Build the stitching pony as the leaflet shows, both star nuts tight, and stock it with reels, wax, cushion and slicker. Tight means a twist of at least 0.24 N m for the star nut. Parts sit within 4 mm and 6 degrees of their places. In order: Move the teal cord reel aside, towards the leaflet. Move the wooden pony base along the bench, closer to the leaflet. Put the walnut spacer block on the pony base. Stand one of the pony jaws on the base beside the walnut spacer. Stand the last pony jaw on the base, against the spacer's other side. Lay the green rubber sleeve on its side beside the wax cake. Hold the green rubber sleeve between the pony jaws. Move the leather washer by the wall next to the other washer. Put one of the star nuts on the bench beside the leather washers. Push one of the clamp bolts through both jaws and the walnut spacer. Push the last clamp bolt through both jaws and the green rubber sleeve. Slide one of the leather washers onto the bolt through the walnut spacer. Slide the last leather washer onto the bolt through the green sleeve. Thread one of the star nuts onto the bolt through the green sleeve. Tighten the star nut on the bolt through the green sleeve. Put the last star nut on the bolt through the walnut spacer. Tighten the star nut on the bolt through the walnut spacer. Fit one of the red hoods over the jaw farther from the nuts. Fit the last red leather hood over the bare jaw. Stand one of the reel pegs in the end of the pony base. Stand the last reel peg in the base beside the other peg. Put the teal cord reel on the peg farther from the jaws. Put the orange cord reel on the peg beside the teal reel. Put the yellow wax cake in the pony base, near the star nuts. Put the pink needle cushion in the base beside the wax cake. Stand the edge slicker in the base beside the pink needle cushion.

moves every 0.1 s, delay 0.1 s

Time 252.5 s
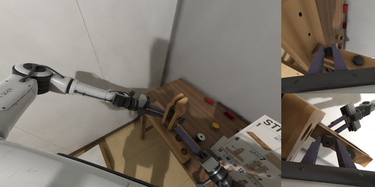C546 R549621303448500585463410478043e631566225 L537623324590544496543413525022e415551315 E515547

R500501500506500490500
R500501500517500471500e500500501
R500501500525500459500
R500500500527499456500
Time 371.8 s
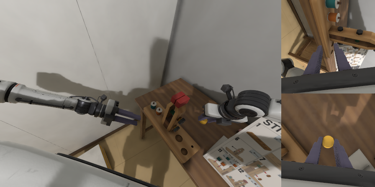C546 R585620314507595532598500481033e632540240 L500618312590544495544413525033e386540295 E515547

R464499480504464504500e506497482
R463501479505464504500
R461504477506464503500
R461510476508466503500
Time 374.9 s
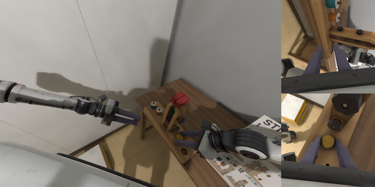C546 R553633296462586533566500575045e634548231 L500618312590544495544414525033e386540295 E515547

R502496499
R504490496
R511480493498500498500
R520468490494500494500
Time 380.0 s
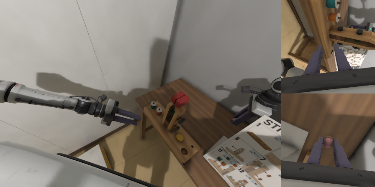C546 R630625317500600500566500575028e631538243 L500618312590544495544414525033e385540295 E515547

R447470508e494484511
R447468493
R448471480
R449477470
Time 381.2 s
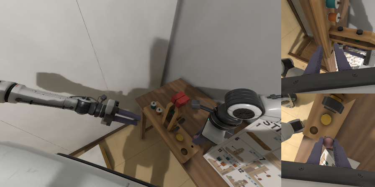C546 R564620287501600500566499575028e627532250 L500618312590544495544414525033e385540295 E515547

R476527480
R489520491
R497512498
R500505501
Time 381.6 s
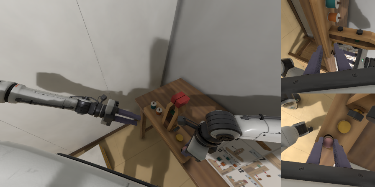C546 R555630280500600500566500575028e623539257 L500619312590544495544414525033e385540295 E515547

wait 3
R500500500
R500501500
R500503500
R500504499
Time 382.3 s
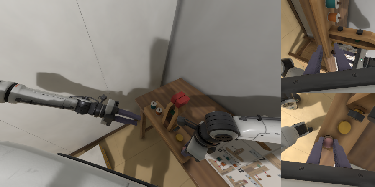C546 R555631280500600500566500575028e623540257 L500618312590544496544413525033e385540295 E515547

R500504499e497498503
R500505500e497499503
R500505500
R500505500
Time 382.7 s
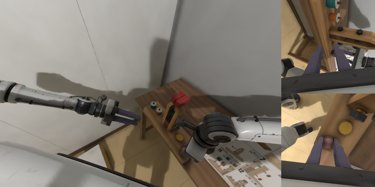C546 R555633280500600500566500575028e622540258 L500618312590544495544413525033e385540295 E515547

R501504500
R500503500
hold
hold
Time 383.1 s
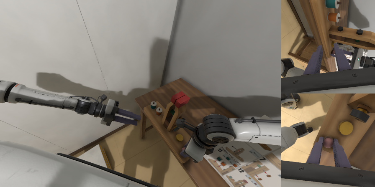C546 R555635280500600500566500575028e622541258 L500618312590544496544413525033e385540295 E515547

R500501500500500500510
hold
hold
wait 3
R500496500
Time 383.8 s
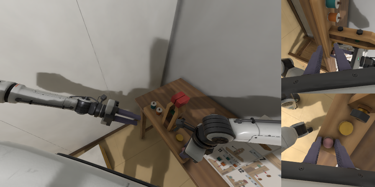C546 R555635280500600500566500575038e622541258 L500618312590544495544414525033e385540295 E515547

R500489500
R504478503499501500500
R510466507498503499500
R521462514497506499500
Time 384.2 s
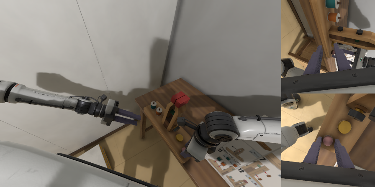C546 R556630281500600499567500575038e623538257 L500618312590544495544413525033e385540295 E515547

R535466523494510499500
R544469530492513499500
R546470532492513498500
R546471531492513497500e498488501
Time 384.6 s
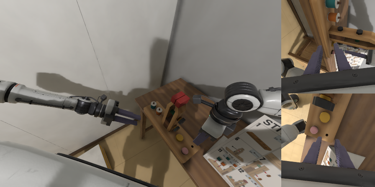C546 R570614290501600491577505564038e627531250 L500618312590544496544413525033e385540295 E515547

R546472530492513497500e494487507
R550475527491514497500e493490509
R554480522491516496500e492495512
R558489514490518494500e492499512
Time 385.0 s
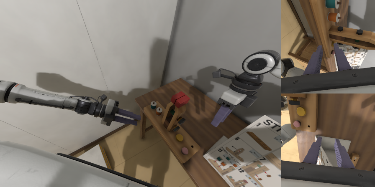C546 R591602303500598478588510546038e625526252 L500618312590544496544413525033e385540295 E515547

R561500504489519493500e492502513
R562508493489517492500
R560513481490515492500
R555513470492513493500
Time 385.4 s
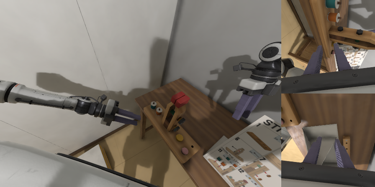C546 R617600305499593462598508519038e622527256 L500618312590544496544414525033e385540295 E515547

R551511460494509495500
R545507453496505496500e519500467
R539504449498503497500
R535501447
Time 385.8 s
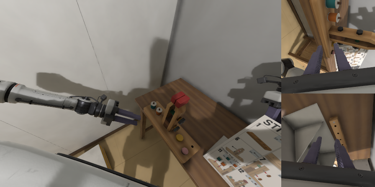C546 R639604289499589453600503503038e628530247 L500618312590544495544414525033e385540295 E515547

R533501446
R533501446
R533501446
R530504450
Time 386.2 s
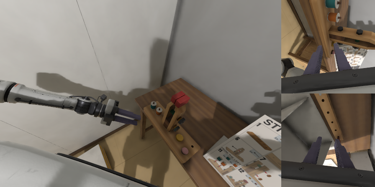C546 R654605265500589454600501502038e636531225 L500618312590544495544413525033e385540295 E515547

R526509457
R518513470
R508515487
R502511498
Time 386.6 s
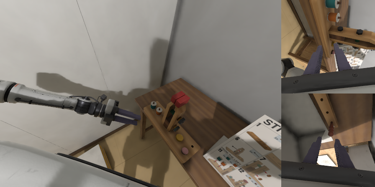C546 R666608247500589454600502502038e637535210 L500618312590544495544413525033e385540295 E515547

R500505501
hold
hold
R500500500500500500495
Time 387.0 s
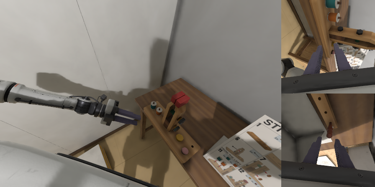C546 R666611246500588453600501502038e637536210 L500618312590544495544413525033e385540295 E515547

hold
hold
hold
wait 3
R500504500499500500500
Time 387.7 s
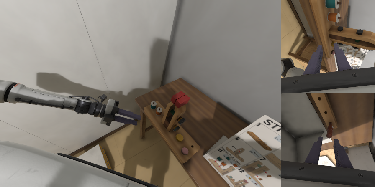C546 R666611246500588453600501502033e637536210 L500618312590544495544413525033e385540295 E515547

R501509500497500500500
R501517500497500499500e499497512
R501523501e500499511
R500519501
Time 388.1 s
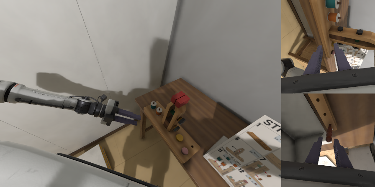C546 R666617246501587450600501502033e637536214 L500618312590544496544414525033e385540295 E515547

R500514499500500500500
R500507500
hold
hold
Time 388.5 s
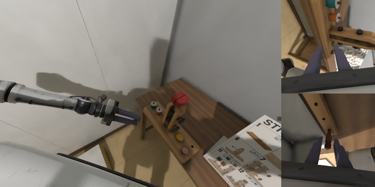C546 R666622246501587450600501502033e637536216 L500618312590544495544414525033e385540295 E515547

R500500500500500500467
hold
hold
hold
hold
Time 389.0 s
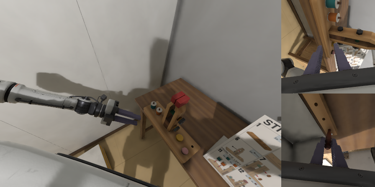C546 R666622246501587450600501502018e637536216 L500618312590544495544413525033e385540295 E515547

hold
R500499500
R500494500
R500487500
R499477501
R497470504
